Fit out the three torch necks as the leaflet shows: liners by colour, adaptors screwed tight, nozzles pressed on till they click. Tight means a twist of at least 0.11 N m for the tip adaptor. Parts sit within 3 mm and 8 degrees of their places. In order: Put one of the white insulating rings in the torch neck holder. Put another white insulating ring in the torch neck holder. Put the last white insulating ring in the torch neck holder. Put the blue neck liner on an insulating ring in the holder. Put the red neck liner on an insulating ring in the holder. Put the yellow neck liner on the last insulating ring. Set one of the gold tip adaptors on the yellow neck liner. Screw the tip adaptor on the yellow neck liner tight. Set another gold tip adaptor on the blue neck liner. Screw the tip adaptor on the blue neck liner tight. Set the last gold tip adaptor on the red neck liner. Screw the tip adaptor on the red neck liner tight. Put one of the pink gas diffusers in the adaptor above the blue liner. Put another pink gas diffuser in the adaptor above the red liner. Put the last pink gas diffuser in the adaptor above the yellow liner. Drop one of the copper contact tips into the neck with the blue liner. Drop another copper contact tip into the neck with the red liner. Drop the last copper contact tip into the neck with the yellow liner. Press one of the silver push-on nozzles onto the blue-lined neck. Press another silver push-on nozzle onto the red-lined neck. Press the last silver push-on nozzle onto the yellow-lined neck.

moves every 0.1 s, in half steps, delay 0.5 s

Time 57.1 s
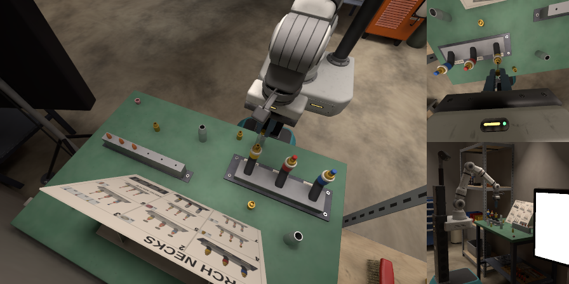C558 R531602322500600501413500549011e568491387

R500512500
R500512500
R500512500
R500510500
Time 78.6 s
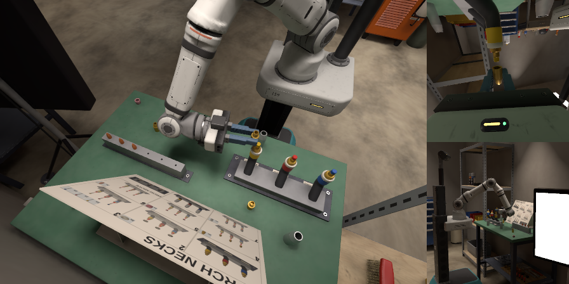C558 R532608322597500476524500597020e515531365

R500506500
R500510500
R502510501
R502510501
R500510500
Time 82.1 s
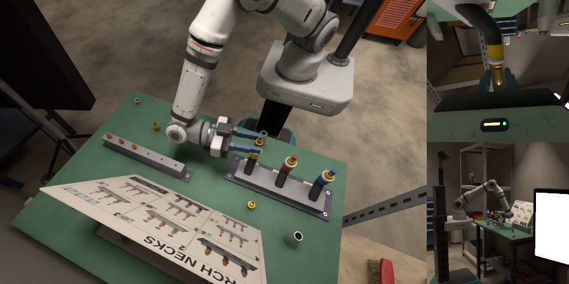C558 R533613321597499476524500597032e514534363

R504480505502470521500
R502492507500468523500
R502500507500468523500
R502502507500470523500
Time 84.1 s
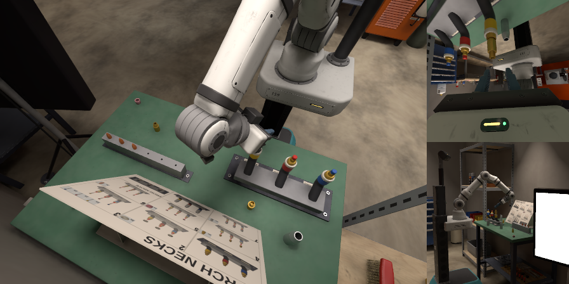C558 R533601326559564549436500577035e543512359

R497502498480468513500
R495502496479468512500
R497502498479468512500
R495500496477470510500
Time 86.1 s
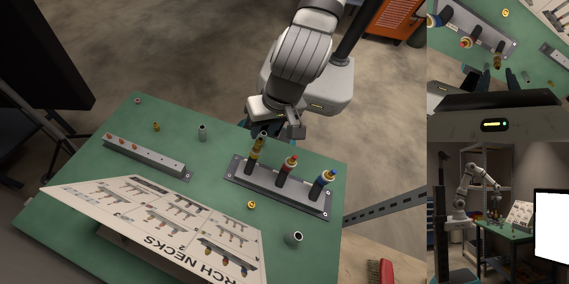C558 R531604322499600504403500476035e567492385

hold
hold
hold
R502512501
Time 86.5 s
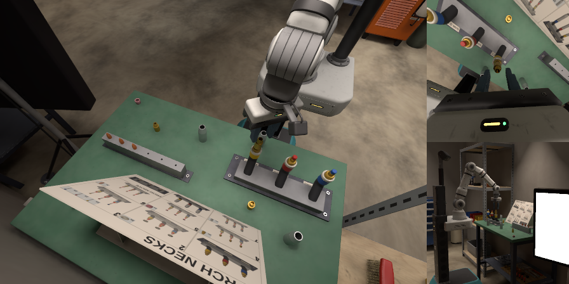C558 R531606322500600500404500471035e567491386

R502526501
R502538501
R500542500
R502540501
R502532501
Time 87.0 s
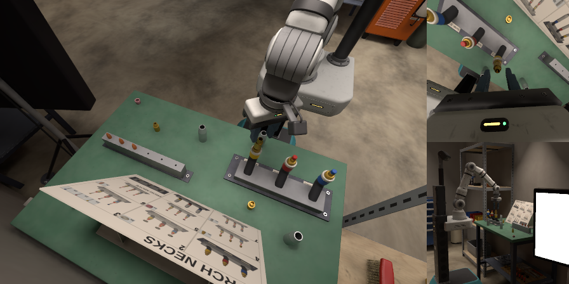C558 R531607322500600500404500471035e566492385

R500516500
hold
hold
R500500500500500500465
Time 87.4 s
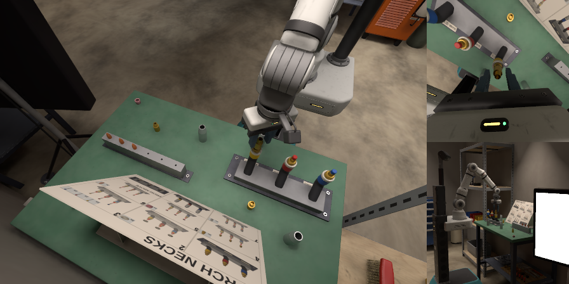C558 R531615322500600500404500471035e564494381

hold
hold
hold
hold
hold
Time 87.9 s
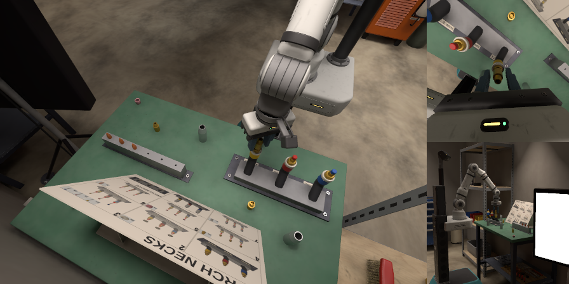C558 R531617322500600500404500471035e563494379

hold
R500500500
R500502500
hold
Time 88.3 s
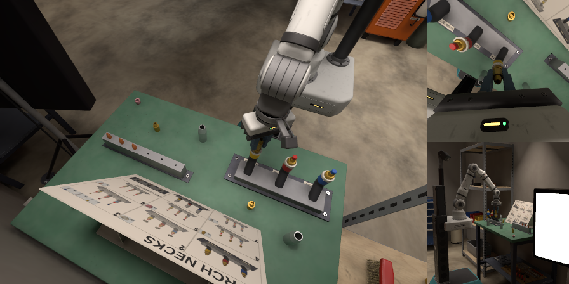C558 R531617322500600500404500471020e563494379

hold
R500502500500546500500
R500502500502590501500
R500502500502614501500
R502502501502614501500
R502502501500616500500
R502502501502616501500
R502502501502616501500
R503500500502616501500
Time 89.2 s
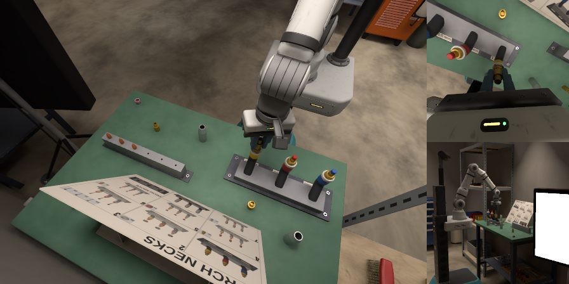C558 R531617322500600500401500511020e563494379

R503500500502616501500
R503500500502614501500
R503500500502614501500
R503500500502616501500
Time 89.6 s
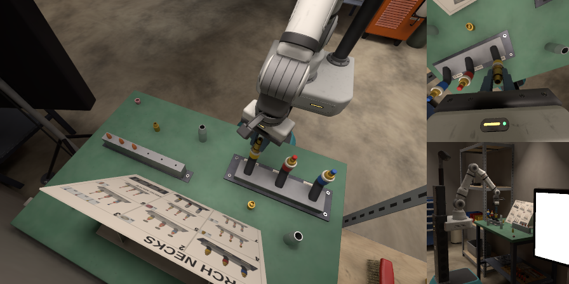C558 R531618322500600500440500580020e563494379

R503500500502616501500
R501500498502616501500
R502500497502616501500
R502500497502616501500
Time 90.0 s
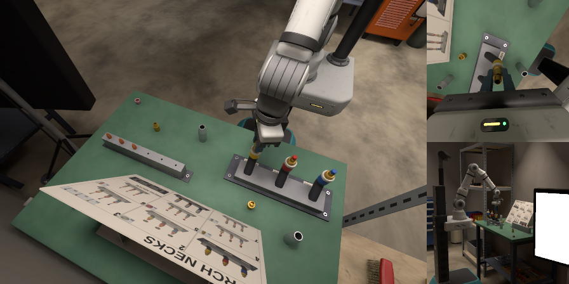C558 R531618322500600500517500599020e563494379

R502500497502614501500
R502500497502608501510
R500500497500570500508
R500500497500528500500
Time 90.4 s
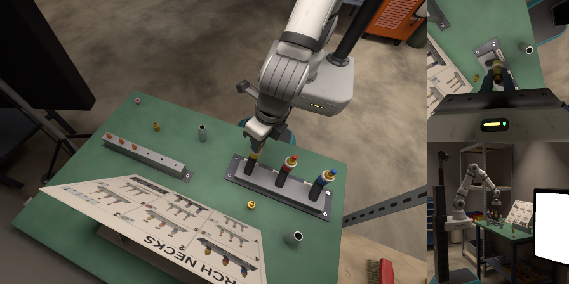C558 R531618322500600500584500555020e563494379

hold
hold
hold
R500500500500454500500
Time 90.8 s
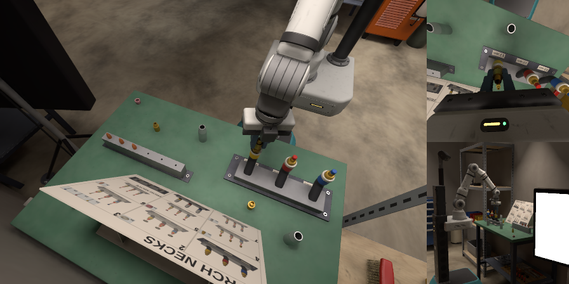C558 R531618322500600500598500481021e563494379

R500500500500410500500
R502500501500386500500
R502500501500384500500
R500498500500384497500
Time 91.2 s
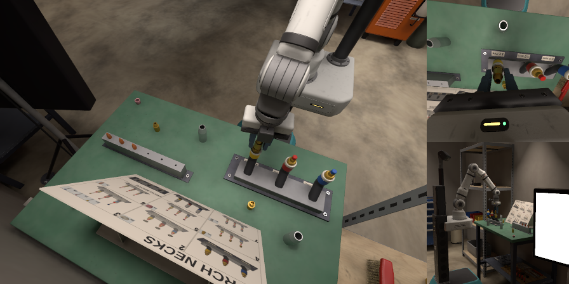C558 R531618322500600500597500476028e563494379

R500498500500386497500
R500500500500386500500
R500500500500384500500
R500500500500384500500
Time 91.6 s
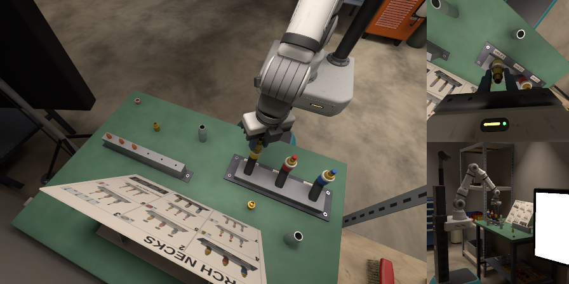C558 R532618322500600500589500546028e563494379

R500500500500384497500
R500500500500384497500
R500500500500384500500
R500500500500384500500
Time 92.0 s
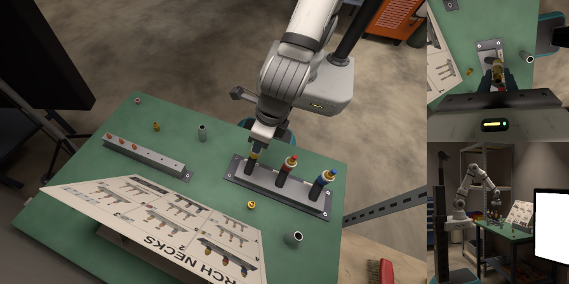C558 R532618322500600500527500596028e563494379

R500498500500384500500
R500498500500386500500
R500500500498386499500
R500500500498384499500
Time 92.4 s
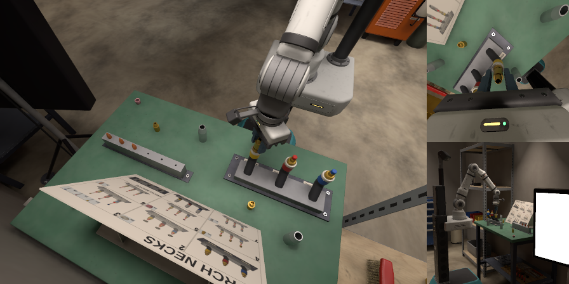C558 R531618322500600500448500585028e563494379

R499500502500384500500
R500500500500384500500
R500500500500384500500
R500500500500384500500
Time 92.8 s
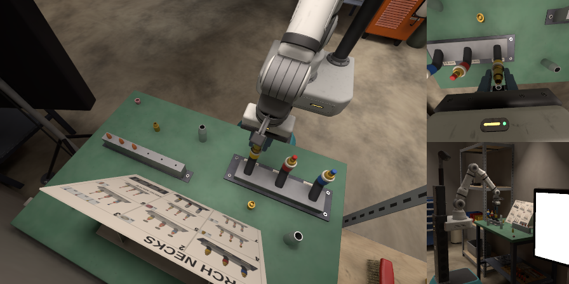C558 R532618322500600500402500520028e563494379

R500500500500386500500
R502500501501386498500
R500500500501384498500
R500498500498384499500
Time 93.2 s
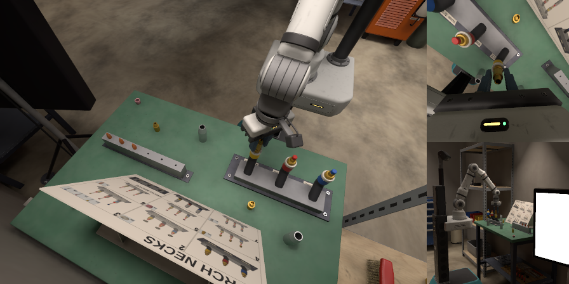C558 R531618322500600500419500442028e563494379

R500498500498384499500
R500500500498384499500
R500500500500392500500
R500500500500430500500
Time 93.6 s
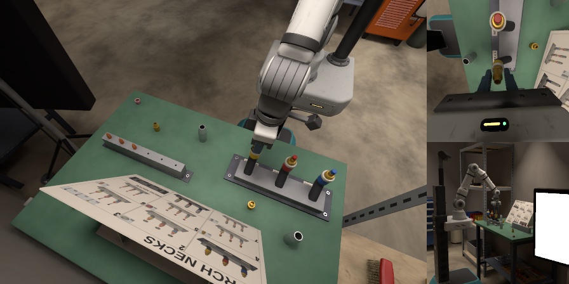C558 R531618322500600500487500401028e563494379

hold
hold
R500500500500500500472
hold
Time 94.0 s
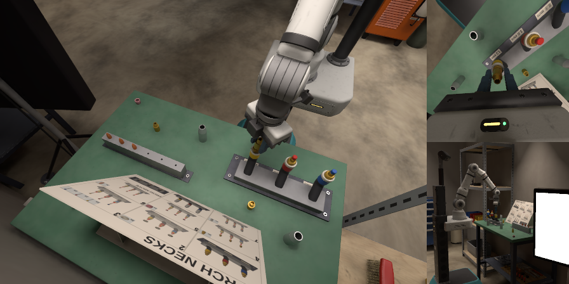C558 R531618322500600500563500422028e563494379

hold
hold
hold
hold
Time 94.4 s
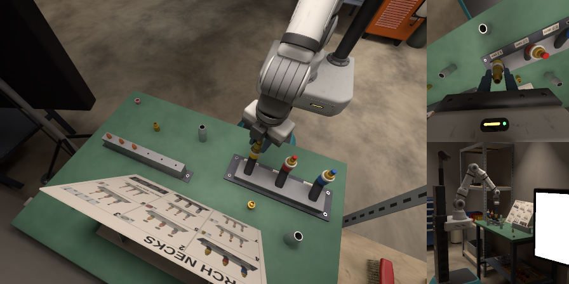C558 R532618322500600500572500431028e563494379

hold
hold
R501500498500546500500
R501500498500592500500
R501500498499616502500
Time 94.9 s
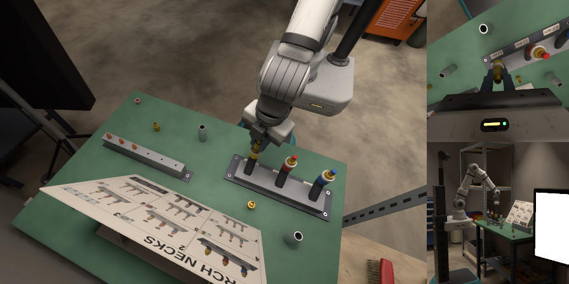C558 R531618322500600500572500431020e563494379

R501500498499616502500
R501498498502616501500
R501498498502618501500
R500498500502618501500
R500498500502618501500
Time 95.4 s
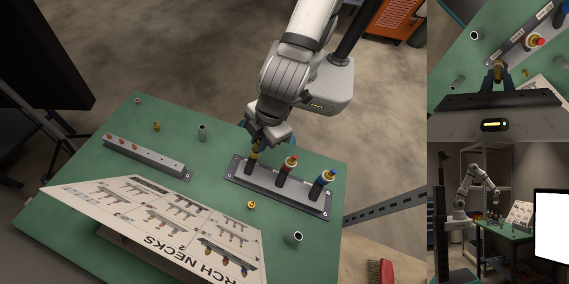C558 R531618322500600500529500404020e563494379

R500498500502616501500
R500498500502616501500
R500498500502616501500
R500498500502616501500
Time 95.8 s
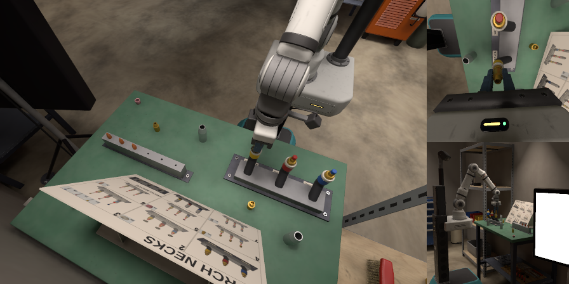C558 R531618322500600500450500413020e563494379

R500498500502616501500
R500498500502616501500
R500498500502616501500
R501498498502616501500
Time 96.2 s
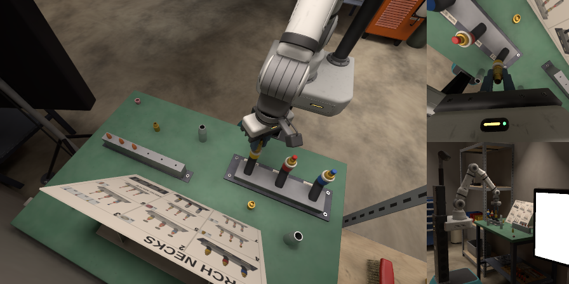C558 R531618322500600499402500479020e563494379

R501498498502616501500
R501498498500614500500
R501498498500614500500
R501498498502616501500
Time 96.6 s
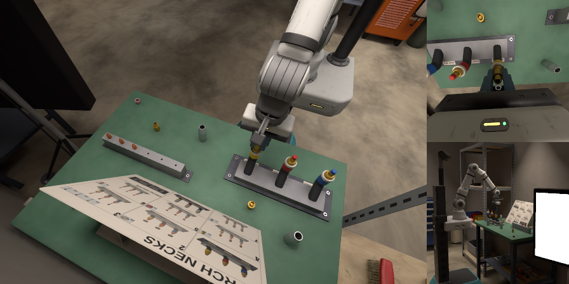C558 R531618322500600500418500557020e563494379

R501498498502616501500
R501498498502616501500
R501498498500616500500
R501498498500616500500
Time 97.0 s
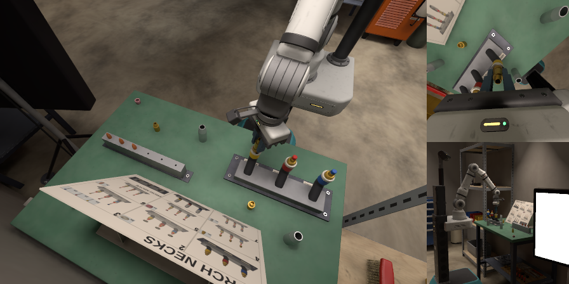C558 R531618322500600500485500599020e563494379

R501498498502616501500
R501496498502616501500
R501496498500616500500
R501496498500608500510
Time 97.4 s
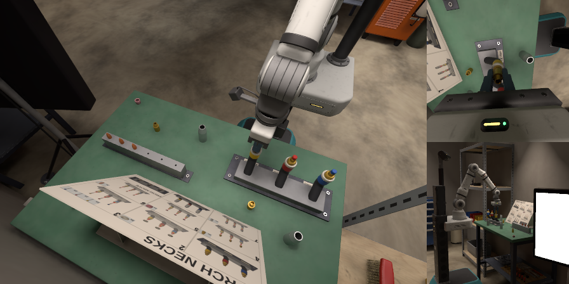C558 R531618322500600500563500578020e563494379

R501496498500570500508
R501496498500528500500
hold
R500500500
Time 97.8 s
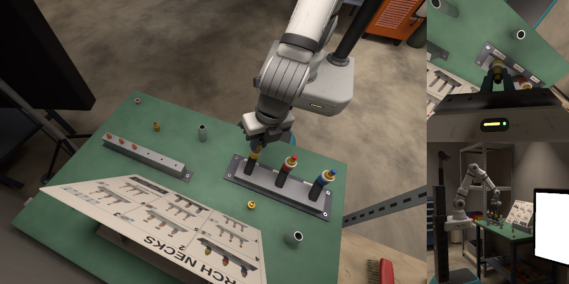C558 R531618322500600500600500507020e563494379

hold
hold
hold
hold
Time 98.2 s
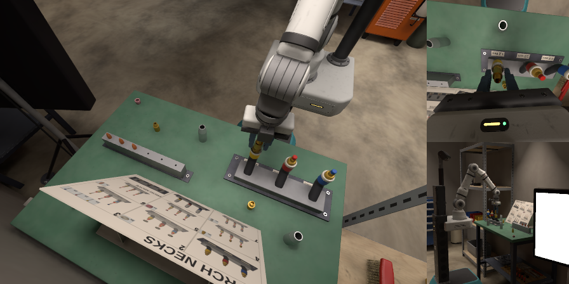C558 R532618322500600500597500475028e563494379

hold
R500500500500454500500
R500500500500408500500
R500500500500386500500
R500500500500386500500
R500498500500384500500
R502498501500384497500
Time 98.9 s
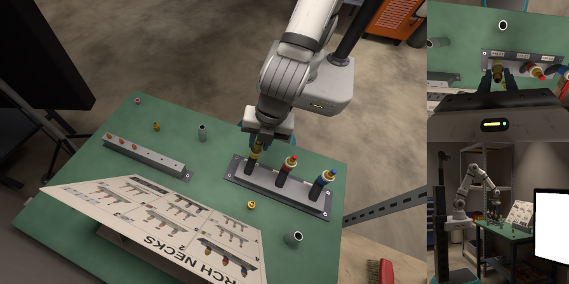C558 R531618322500600500599500486028e563494379

R502500501500384497500
R499500502500386500500
R500500500500384500500
R500500500500384500500
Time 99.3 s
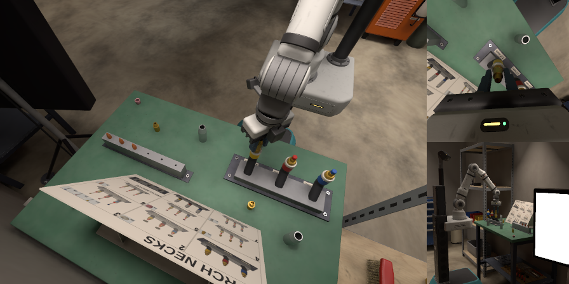C558 R531618322500600500578500563028e563494379

R500500500498384499500
R500500500498386499500
R500498500501386498500
R500500500500384500500
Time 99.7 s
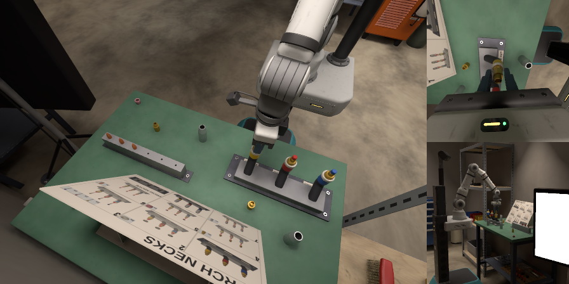C558 R532618322500600500507500600028e563494379

R500500500500384500500
R499500502500384500500
R500498500500384500500
R500500500500384500500
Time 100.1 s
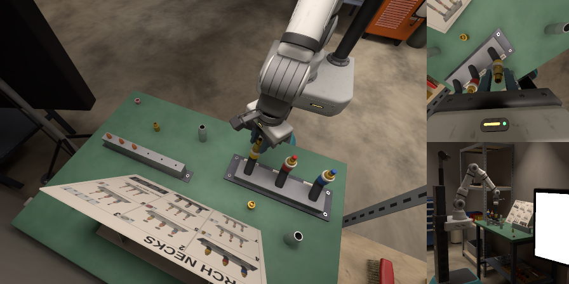C558 R532618322500600500432500573028e563494379

R500500500500384500500
R500500500501384498500
R500500500501386498500
R500500500498386499500
